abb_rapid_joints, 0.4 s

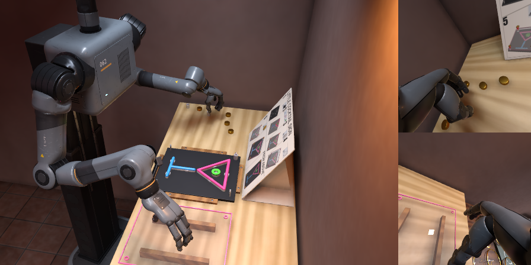R joints -8 18 -1 126 6 -83 23, 481 -335 170, 0 1 -100, 97 -26 0, 96, tips 17 -13 122, 29 106 123, 6 107 125, -18 107 121. L joints -35 22 1 126 -10 -73 64, 331 447 79, 0 -1 -100, -54 -84 1, 30, tips 17 -23 123, 26 -70 125, 6 -70 125, -13 -40 67. Torso joints 814. Base. Camera 798 -937 1006, -29 75 -59, 93 37 1
T_ROB_R: MoveAbsJ [-7.6,18.0,-0.6,126.3,5.7,-82.8,22.9], vmax, fine, tool0;
T_ROB_R: g_MoveTo 96.0;
T_ROB_R: Set_thumb [16.9,-12.8,121.9];
T_ROB_R: Set_index [29.1,106.0,123.5];
T_ROB_R: Set_middle [5.6,107.1,124.6];
T_ROB_R: Set_ring [-18.0,106.9,121.0];
T_ROB_L: MoveAbsJ [-34.7,21.8,1.2,126.1,-10.3,-72.9,64.1], vmax, fine, tool0;
T_ROB_L: g_MoveTo 30.0;
T_ROB_L: Set_thumb [16.7,-23.2,123.4];
T_ROB_L: Set_index [25.6,-69.9,124.9];
T_ROB_L: Set_middle [5.6,-69.7,124.5];
T_ROB_L: Set_ring [-13.1,-39.9,66.9];
Set_torso [813.8];
Set_base [0.0,0.0,0.0];

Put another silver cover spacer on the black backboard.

T_ROB_R: MoveAbsJ [-7.5,18.0,-0.6,126.2,5.7,-82.8,22.9], vmax, fine, tool0;
T_ROB_R: Set_thumb [16.8,-12.7,121.9];
T_ROB_R: Set_index [29.1,105.9,123.5];
T_ROB_R: Set_middle [5.6,107.0,124.6];
T_ROB_R: Set_ring [-18.0,106.8,121.1];
T_ROB_L: MoveAbsJ [-36.6,18.9,8.0,123.9,-10.6,-74.9,69.8], vmax, fine, tool0;
T_ROB_L: g_MoveTo 30.3;
T_ROB_L: Set_thumb [16.6,-22.9,123.5];
T_ROB_L: Set_index [25.5,-70.1,124.9];
T_ROB_L: Set_middle [5.6,-69.9,124.6];
T_ROB_L: Set_ring [-13.1,-39.9,67.0];
